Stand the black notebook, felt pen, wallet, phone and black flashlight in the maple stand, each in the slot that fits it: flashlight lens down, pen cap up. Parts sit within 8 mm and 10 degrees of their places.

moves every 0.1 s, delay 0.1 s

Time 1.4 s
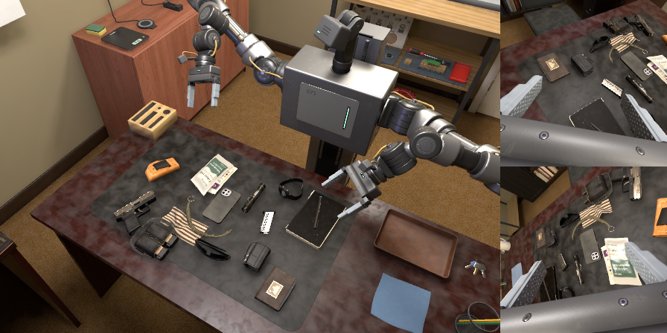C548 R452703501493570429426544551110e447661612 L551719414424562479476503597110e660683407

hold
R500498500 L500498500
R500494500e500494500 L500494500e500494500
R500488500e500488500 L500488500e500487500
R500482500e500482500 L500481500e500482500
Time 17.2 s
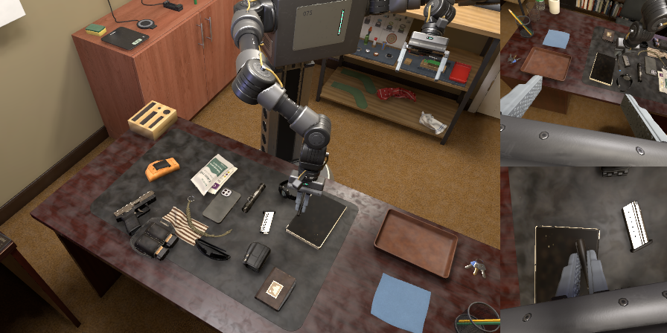C548 R532758435489595471406500534011e492660477 L623675505465562430412503547110e701639581

B500500438
R499500500 B500500434
L499500500 B500500428
B500500424
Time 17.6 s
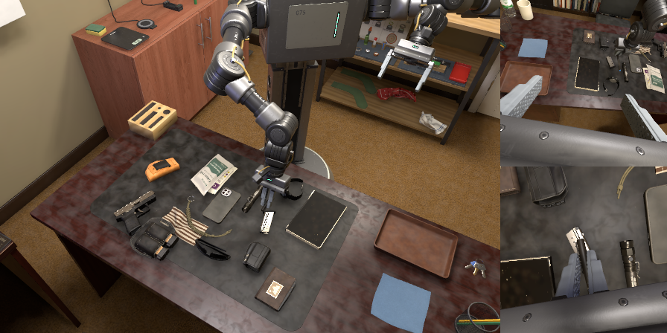C548 R502758441484595473413500550011e470660489 L604675494453562437421503561110e694639555

L498499500 B500500421
R499500501 B500500418
B500500414
B500500412
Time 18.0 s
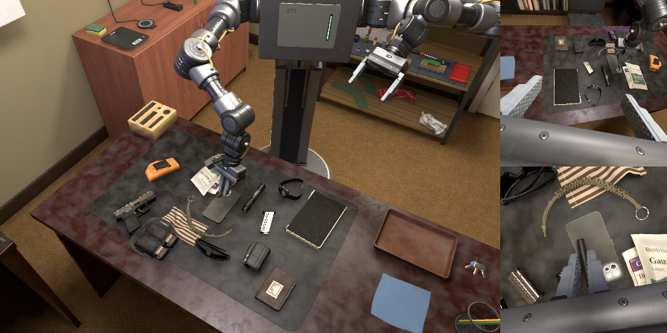C548 R465758455479595477427500568011e445660509 L576675483440562449437503578110e678639523

B500500412
B500500413
B500500414
B500500415
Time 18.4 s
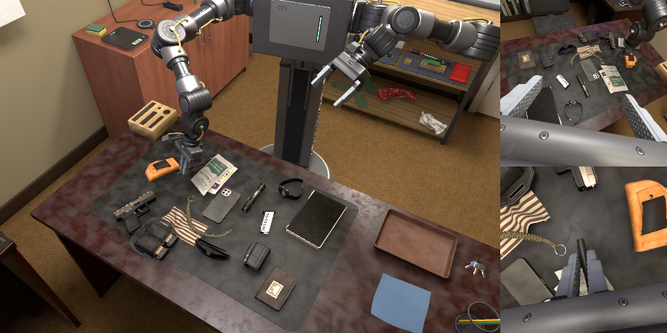C548 R429758481474595483446500584011e423660538 L543675480429562466459503591110e652639492

B500500417
B500500420
B500500424
L501500500 B500500427
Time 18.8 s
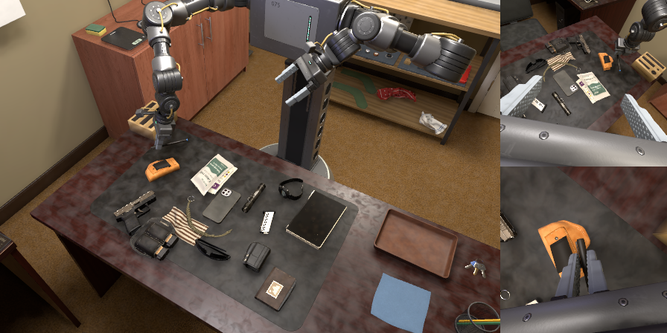C548 R402758513471595490468500595011e410660570 L513675485423562484482503598110e621639470

B500500433
B500500438
R501499499 L501500500 B500500444
B500500451
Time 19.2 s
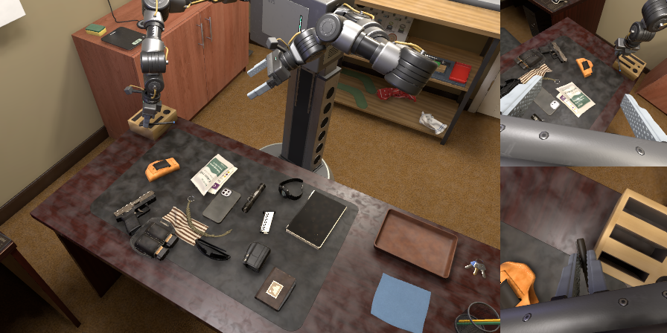C548 R385758543469595496488500599011e405660598 L489675494421562500502503600110e593639458

B500500458
B500500465
B500500473
R500500499 L501500499 B500500480
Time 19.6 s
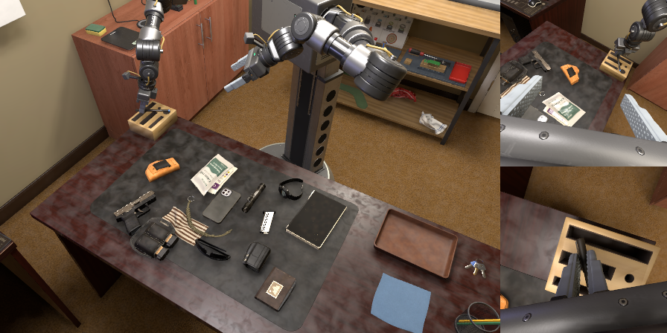C548 R378758564469595500501500600011e405660616 L475675502422562510514503599110e573639454

L502500499 B500500488
R501500498
hold
hold
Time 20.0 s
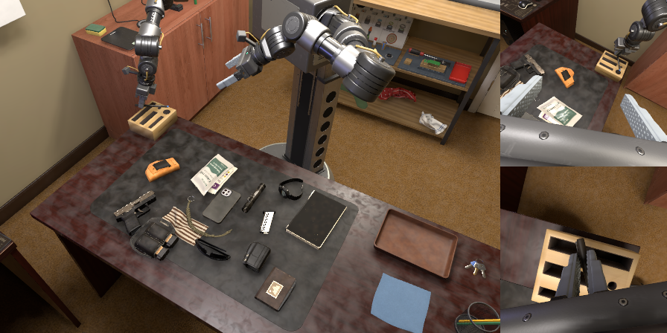C548 R377758571469595501505500600011e405660621 L471675505422562513518503598110e567639453

hold
hold
R501495500497497501500
R502489500494494501500
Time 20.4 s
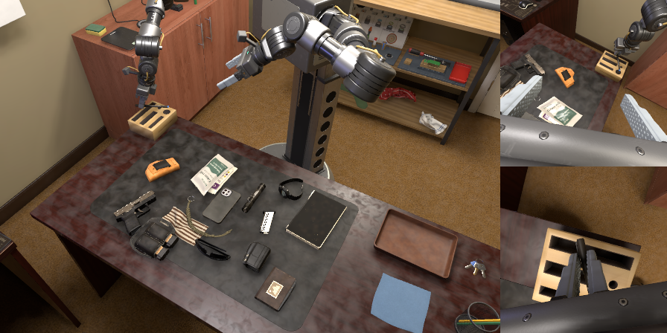C548 R377758570469595501504500600011e405660621 L471675505422562513518503598110e568639453

R503482501491490502500
R504479502489487502500
R505478502488486503500
R505477501487486503500
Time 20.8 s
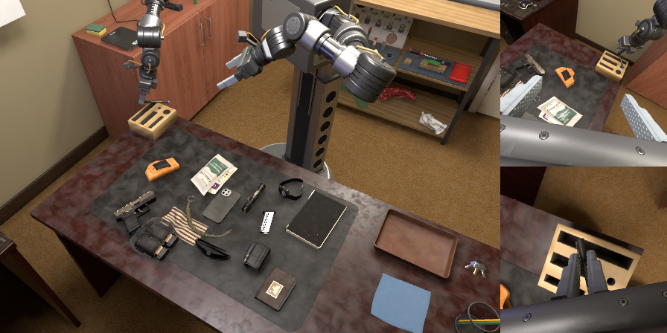C548 R378752570467593487491511599011e402656632 L471675504422562513518503598110e568639453

R505478501487486504500
R505478501487486505500
R505479501486487505500
R505480501486487505500
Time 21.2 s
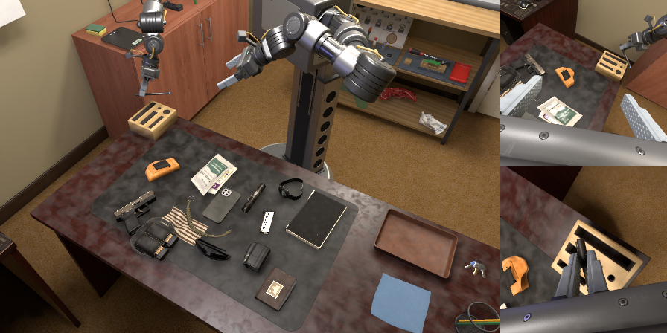C548 R380743571466587464471527592011e400653651 L471675504422562513518503598110e568639453

R505482501486487506500
R505483501486488507500e505507540
R505485501486489508500e505512537
R505486501486490509500e507516536
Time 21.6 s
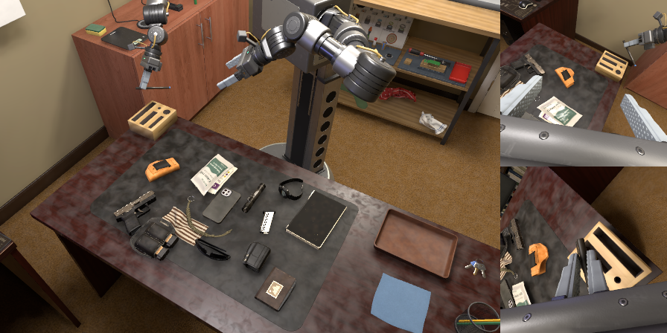C548 R382735571467575442452540578011e402656668 L471675505422562513518503598110e568639453

R505488502486490510500e508518534
R505488502486491510500
R505489502485491511500
R505490502485492511500
